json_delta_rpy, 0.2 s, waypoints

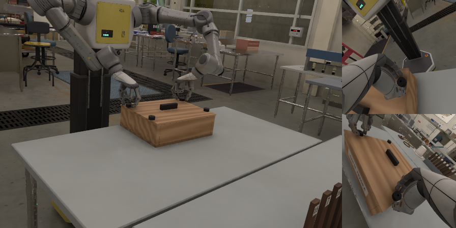R 542 -164 127, 2 0 -100, 89 46 2, 35, tips 14 25 134, 26 76 136, 6 76 135, -11 43 71. L 562 160 128, -3 0 -100, 89 46 -3, 35, tips 14 -25 134, 25 -76 135, 7 -77 135, -11 -43 71. Base. Camera 1679 -981 529, -69 66 -30, 67 74 10

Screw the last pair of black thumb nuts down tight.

{"right": {"position": {"x": 0.9, "y": -1.0, "z": 0.1}, "rotation": {"roll": 0.5, "pitch": -0.1, "yaw": 29.0}, "thumb": {"thumb_x": 0.0, "thumb_y": -0.1, "thumb_z": 0.0}, "index": {"index_x": -0.1, "index_y": 0.3, "index_z": -0.1}, "middle": {"middle_x": 0.0, "middle_y": 0.1, "middle_z": 0.0}, "ring": {"ring_x": 0.0, "ring_y": 0.0, "ring_z": -0.3}}, "left": {"position": {"x": -0.8, "y": 1.3, "z": -0.8}, "rotation": {"roll": -0.4, "pitch": 0.2, "yaw": 29.0}, "grip": 0.34, "thumb": {"thumb_x": 0.3, "thumb_y": -0.1, "thumb_z": 0.0}, "index": {"index_x": 0.0, "index_y": 0.3, "index_z": 0.0}, "middle": {"middle_x": 0.0, "middle_y": -0.1, "middle_z": 0.0}, "ring": {"ring_x": 0.0, "ring_y": 0.0, "ring_z": 0.1}}, "base": {"forward": 0.1, "left": 0.0, "turn_left": 0.0}}
